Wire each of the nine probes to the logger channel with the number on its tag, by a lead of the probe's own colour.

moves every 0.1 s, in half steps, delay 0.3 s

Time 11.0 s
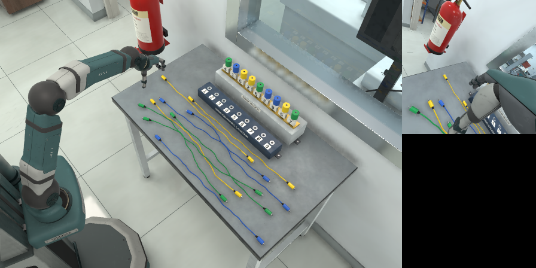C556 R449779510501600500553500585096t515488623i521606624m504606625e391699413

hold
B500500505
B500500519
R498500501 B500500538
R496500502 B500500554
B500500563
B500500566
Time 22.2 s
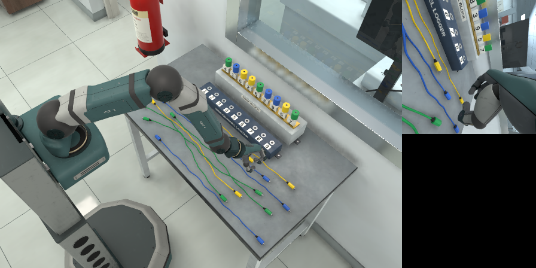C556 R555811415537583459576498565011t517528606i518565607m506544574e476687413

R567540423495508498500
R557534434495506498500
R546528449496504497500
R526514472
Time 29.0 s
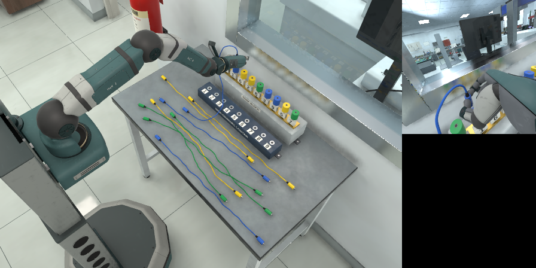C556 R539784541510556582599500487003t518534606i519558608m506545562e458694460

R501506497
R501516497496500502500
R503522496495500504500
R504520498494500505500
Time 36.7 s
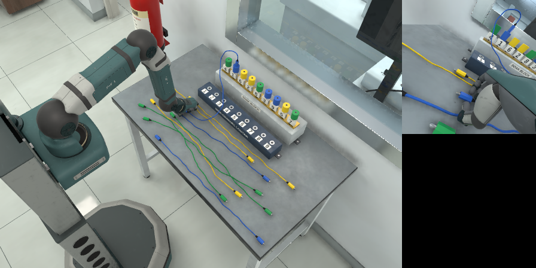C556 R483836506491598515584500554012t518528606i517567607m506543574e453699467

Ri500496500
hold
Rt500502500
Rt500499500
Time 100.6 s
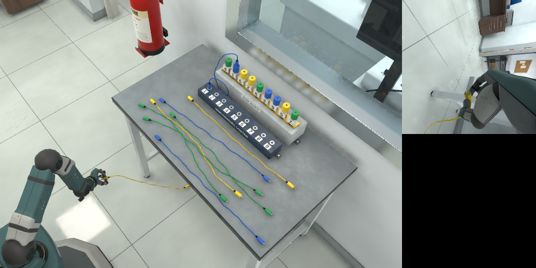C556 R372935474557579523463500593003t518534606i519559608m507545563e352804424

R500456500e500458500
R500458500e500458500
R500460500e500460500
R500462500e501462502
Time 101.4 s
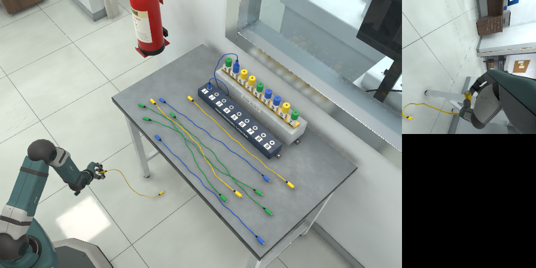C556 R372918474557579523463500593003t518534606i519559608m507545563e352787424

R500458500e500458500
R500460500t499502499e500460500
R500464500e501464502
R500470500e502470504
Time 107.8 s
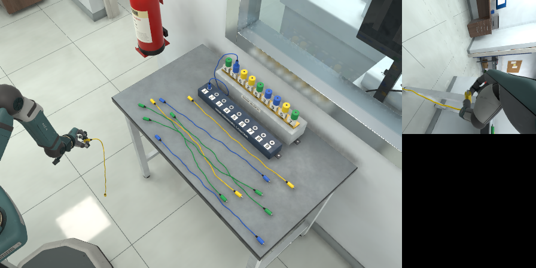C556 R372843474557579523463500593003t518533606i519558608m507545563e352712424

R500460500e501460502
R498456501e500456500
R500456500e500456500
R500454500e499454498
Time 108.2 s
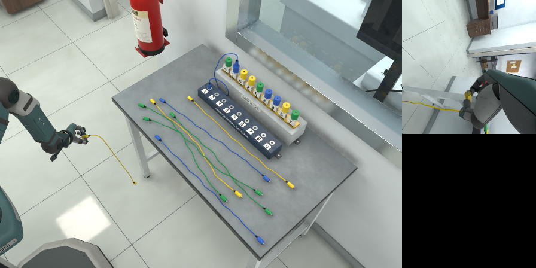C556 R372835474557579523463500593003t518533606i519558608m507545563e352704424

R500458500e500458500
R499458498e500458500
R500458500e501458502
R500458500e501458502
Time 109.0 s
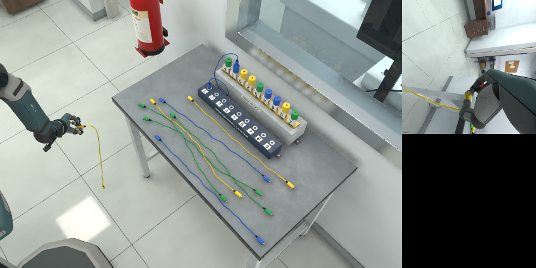C556 R372817474557579523463500593003t518533606i519558608m507545563e352686424

R502486499e500486500
hold
hold
R499500498
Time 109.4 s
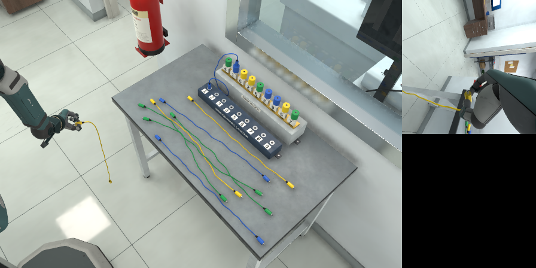C556 R372811474557579523463500593003t518533606i519558608m507545563e352680425

hold
hold
R500498500
R500490500
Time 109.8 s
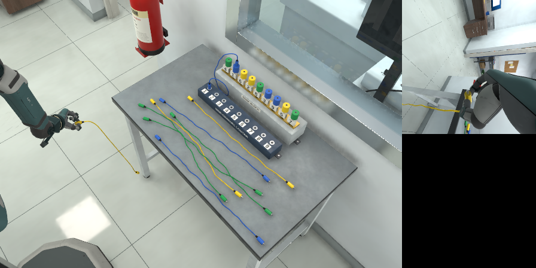C556 R372811474557579523463500593003t518533606i519558608m507545563e352679425

R504468498
R505448497
R507438496500502500500
R507438496
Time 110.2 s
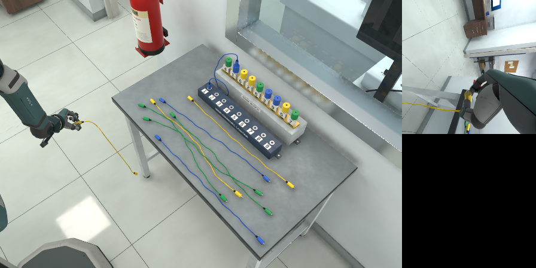C556 R372810474557579523463500593003t518533606i519558608m507545563e352679424

R508440494500502500500
R509438496
R509438496500502500500
R509430496500502500500
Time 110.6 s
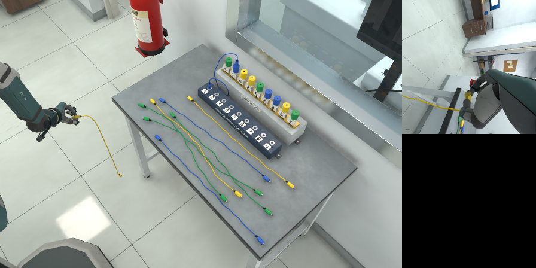C556 R373800473557579523464500593003t518533606i519558608m507545563e351668419

R513410494500504500500
R515390490
R518380487500504500500
R521378488500506500500
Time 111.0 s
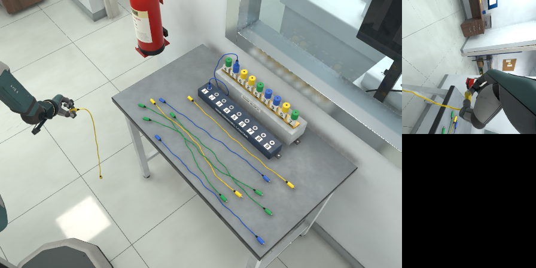C556 R374785472558579522465500594003t518533606i519558608m507545563e349657411

R523380487500506500500t500504498
R526384485500506500500t500505497i501495497
R531384481500508500500t500506497i501494497
R532384480500508500500t500507496i501493496
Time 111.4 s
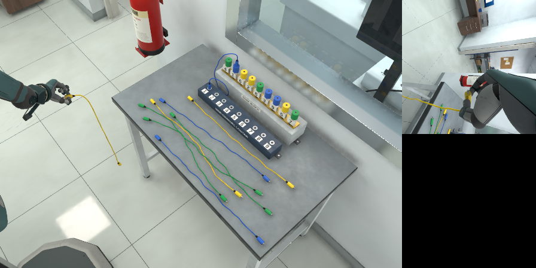C556 R378761470558579520468499595003t518533606i519558608m507545563e344641392

R534388479500508500500t500508496i501492496
R537390475500510500500t500509496
R542390473500510500500
R549392467499512498500
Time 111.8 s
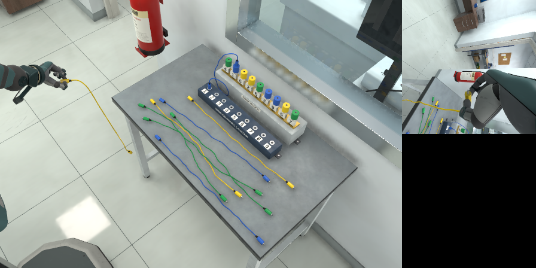C556 R383736466559579517473499596003t518534606i519558607m507545563e338631372

R552396466499514498500
R555400462500514500500t500507496i501493496
R558404459500516500500t501508496i502492496
R562406454500518500500
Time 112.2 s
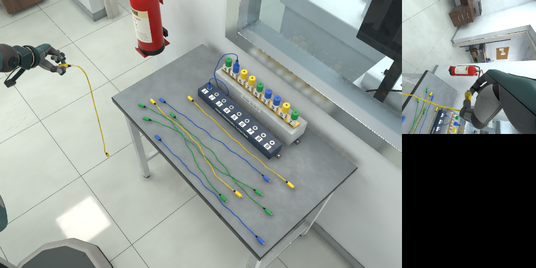C556 R391713461561578513480499598003t518534606i518559608m507545563e332628357

R566410448500518500500
R568416443499520498500
R570420439499520498500
R573428435500522500500
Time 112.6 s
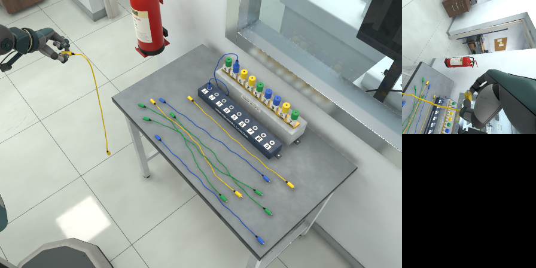C556 R401695454561579507489499599003t518534606i519558608m507545563e328628350

R574434433500522500500
R576438427499522498500
R576444423499524498500
R576452419500524500500
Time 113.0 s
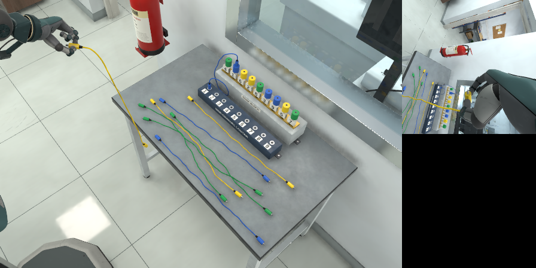C556 R416676440562579497506499600003t518534606i519558608m507545563e326628347

R577458416500526500500
R580462412499526498500
R580466408499526498500
R579470406497526499500t500507496i500493496
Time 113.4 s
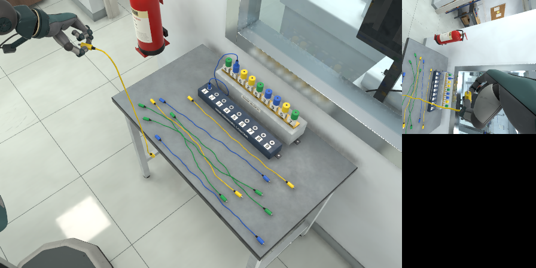C556 R430664425560579487522499597003t518534606i520558608m507545563e326628348

R578474404497526499500
R572480410499524498500
R557486425499520498500
R546490440499514498500
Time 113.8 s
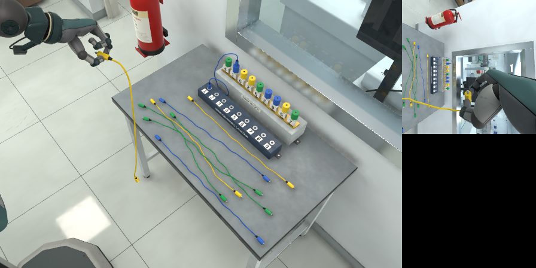C556 R446657407557579476540499592003t518534606i519558608m507545563e330628351

R539492448499512498500
R539494448500512500500
R539496448500512500500i501494497
R537496449500512500500t500505497i501495497
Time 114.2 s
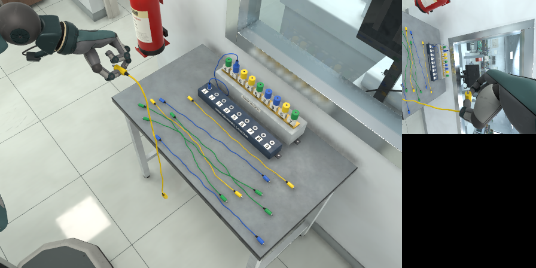C556 R457653392553579469551499586003t518534606i518558608m507545563e336628353

R535494449499512498500
R530494456499510498500t500503498i501497498
hold
R505498491
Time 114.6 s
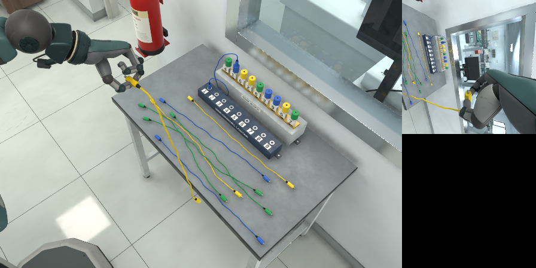C556 R464652382550579464559499581003t518534606i518558608m507545563e341629353

Ri500496498
R499500498t500504498i500495498
hold
hold
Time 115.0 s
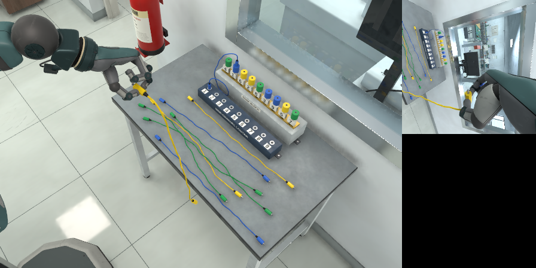C556 R469651375549579462563499578003t518534606i519559607m507545563e344629353

hold
hold
hold
hold
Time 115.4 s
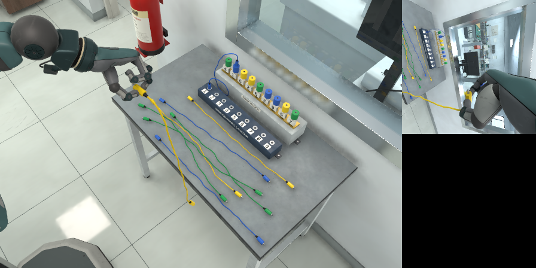C556 R469651375549578462563499578003t518534606i518559608m507545563e343629353

hold
hold
hold
hold
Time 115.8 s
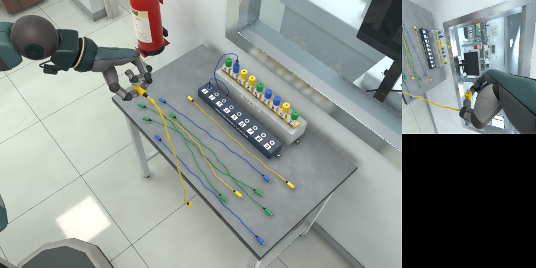C556 R469651375549578462563499578003t518534606i518559608m507545563e343629353

hold
hold
hold
hold
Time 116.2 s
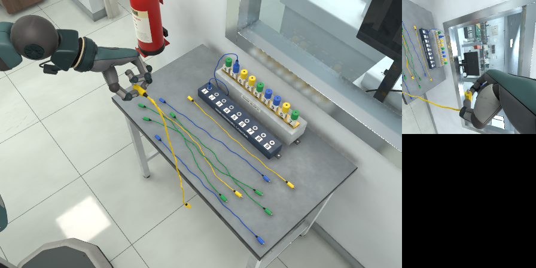C556 R469651375549578462563499578003t518534606i518559608m507545563e343629353

hold
hold
hold
hold
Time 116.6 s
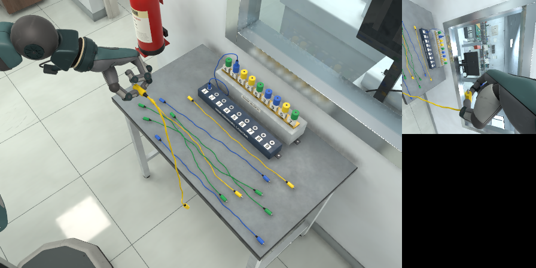C556 R469651375549578462563499578003t518534606i518559608m507545563e343629353

hold
hold
hold
hold
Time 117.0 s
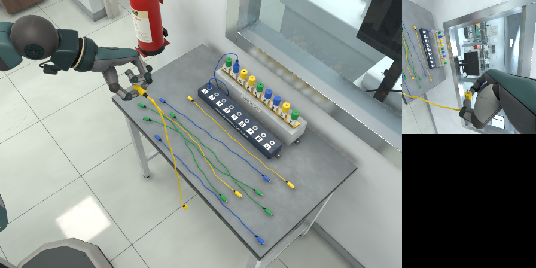C556 R469651375549578462563499578003t518534606i518559608m507545563e343629353

hold
hold
hold
hold
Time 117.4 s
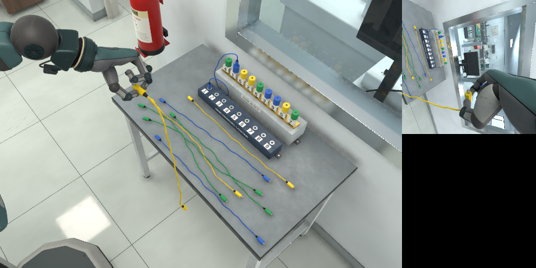C556 R469651375549578462563499578003t518534606i518559608m507545563e343629353

hold
hold
hold
hold
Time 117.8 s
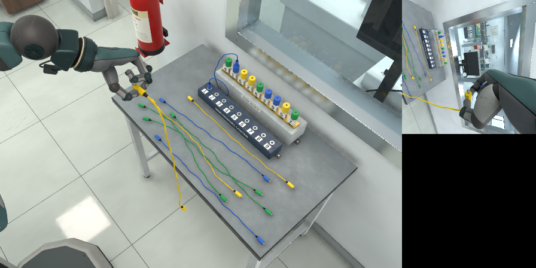C556 R469651375549578462563499578003t518534606i518559608m507545563e343629353

hold
hold
hold
hold
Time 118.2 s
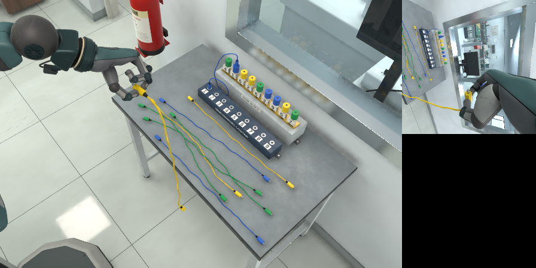C556 R469651375549578462563499578003t518534606i518559608m507545563e343629353

hold
hold
hold
hold
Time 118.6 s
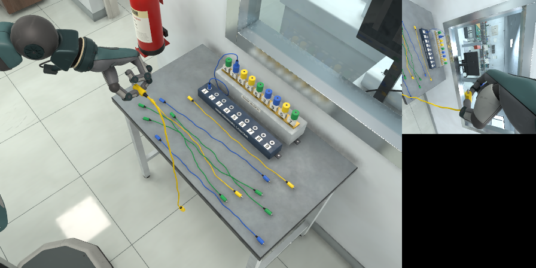C556 R469651375549578462563499578003t518534606i518559608m507545563e343629353

hold
hold
hold
hold
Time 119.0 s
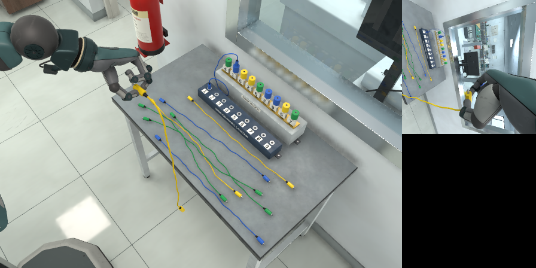C556 R469651375549578462563499578003t518534606i518559608m507545563e343629353

B505500501
B514500501
B525500501
B535500500
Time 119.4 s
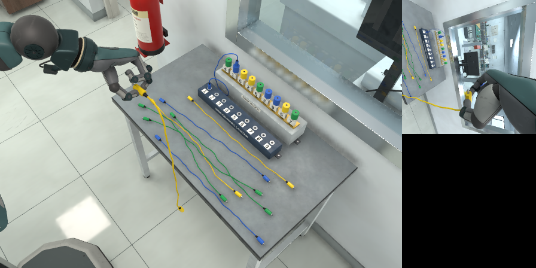C556 R469651375549578462563499578003t518534606i518559608m507545563e343629353

R505502502 B545500500
B553500501
B560500501
B565500501
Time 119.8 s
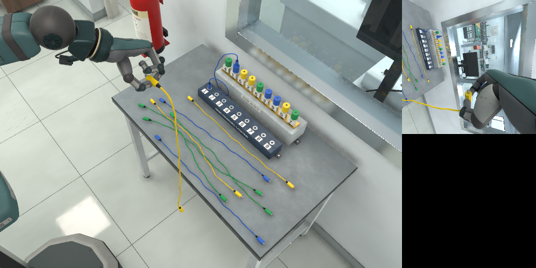C556 R477651383549578462563499578003t518534606i518559608m507545563e350629359

B568500501
B570500501
B570500501
B567500501
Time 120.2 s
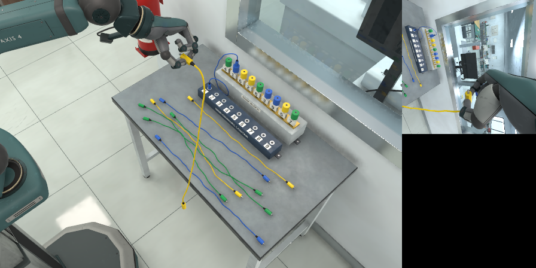C556 R497651400549578462562499578003t518534606i518559608m507545563e368629376

B563500501
B558500501
B550500501
B542500501
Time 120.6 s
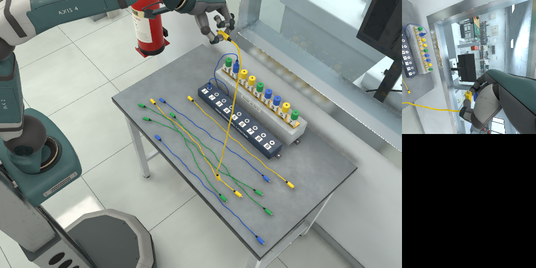C556 R518651420549578462562499578003t518534606i518559608m507545563e390629395

B532500500
B522500500
B511500500
Rt499504499i501495498
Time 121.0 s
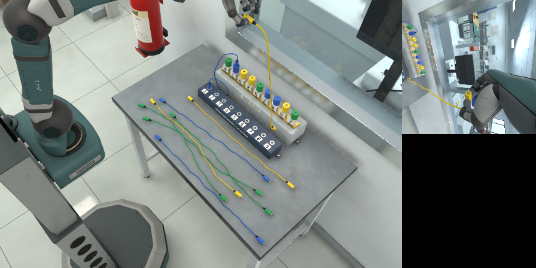C556 R533651434549578462562499578003t518534606i518559608m507545563e406629410

hold
hold
hold
Rt500504498
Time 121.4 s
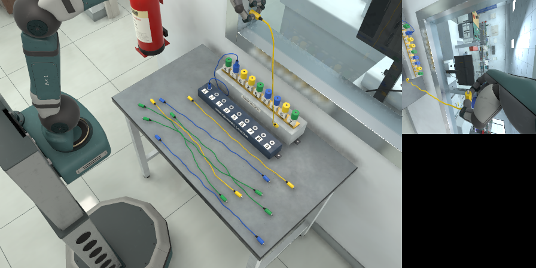C556 R536651437549578462562499578003t518534606i518559608m507545563e411629414

hold
hold
Rm500500501
hold
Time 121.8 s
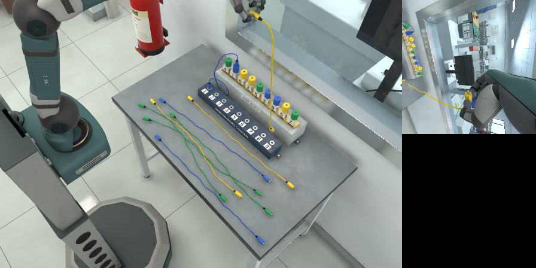C556 R536651437549578462562499578003t517533606i518558608m507545563e411629414

Rt500503498i501496498
hold
hold
hold
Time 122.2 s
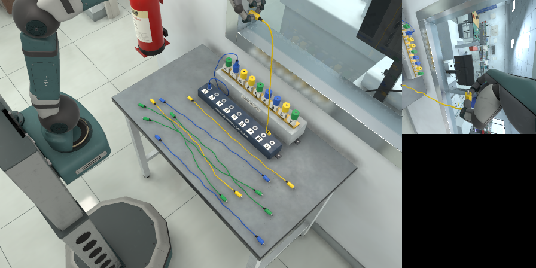C556 R536651437549578462562499578003t517533606i518558608m507545563e411629414

hold
hold
hold
hold
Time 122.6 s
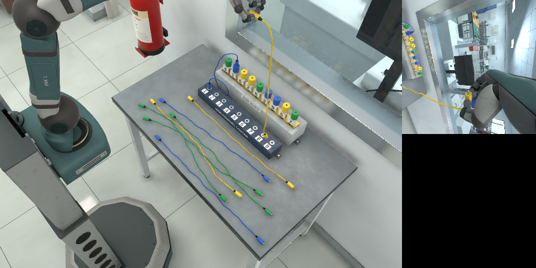C556 R536651437549578462562499578003t517534606i519558608m507545563e411629414

hold
hold
hold
hold
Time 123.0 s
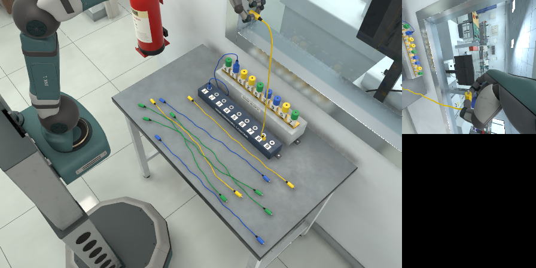C556 R536651437549578462562499578003t517534606i519558608m507545563e411629414

hold
hold
hold
hold
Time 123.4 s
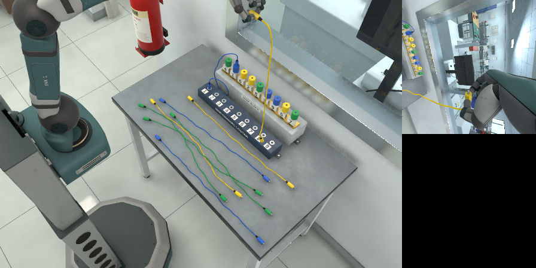C556 R536651437549578462562499578003t517534606i519559608m507545563e411629414

hold
hold
hold
hold
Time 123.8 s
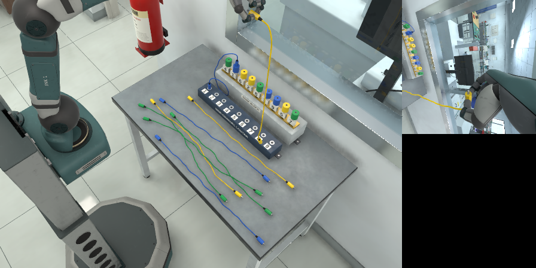C556 R536651437549578462562499578003t517534606i519559608m507545563e411629414

hold
hold
hold
Rt501503499
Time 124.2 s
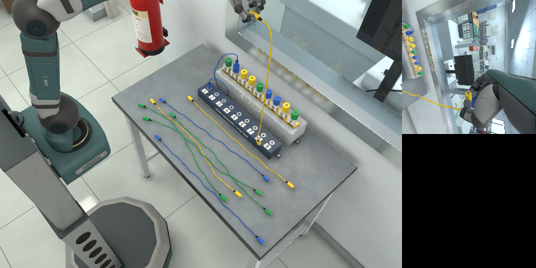C556 R536651437549578462562499578003t517534606i519559608m507545563e411629414

hold
hold
hold
hold
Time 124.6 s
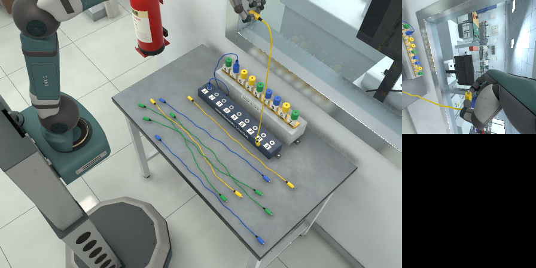C556 R536651437549578462562499578003t517534606i519558608m507545563e411629414

hold
hold
hold
hold
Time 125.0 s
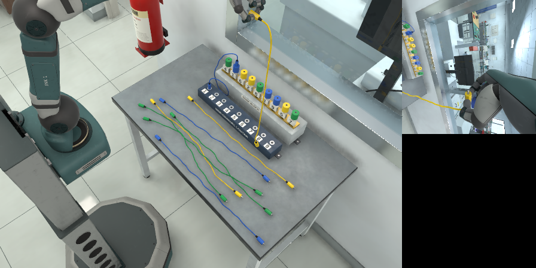C556 R536651437549578462562499578003t518533606i519558608m507545563e411629414

hold
hold
hold
hold
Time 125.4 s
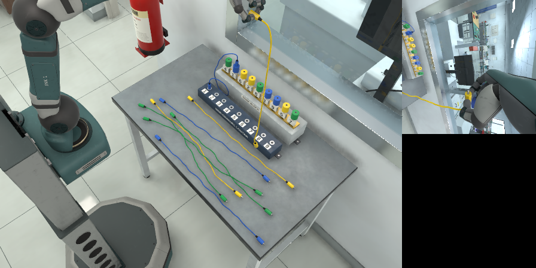C556 R536651437549578462562499578003t518533606i519558608m507545563e411629414

hold
hold
hold
hold
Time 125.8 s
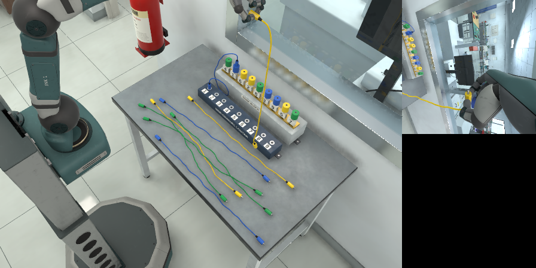C556 R536651437549578462562499578003t518533606i519558608m507545563e411629414

hold
hold
hold
hold
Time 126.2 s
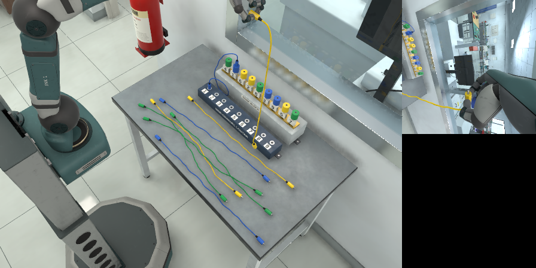C556 R536651437549578462562499578003t518533606i519558608m507545563e411629414

hold
hold
hold
hold
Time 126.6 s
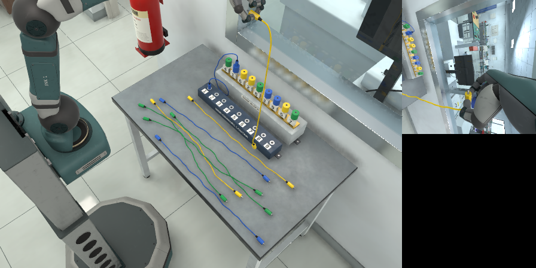C556 R536651437549578462562499578003t518533606i519558608m507545563e411629414

hold
hold
hold
hold
